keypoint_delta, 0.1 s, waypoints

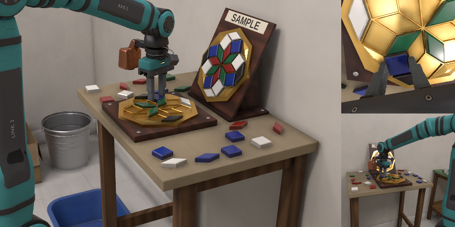R -36 535 1377, 0 100 0, -65 0 -76, 37. Camera 579, 1 40 92, 100 -1 0

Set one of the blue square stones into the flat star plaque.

R500500501504501502496500494
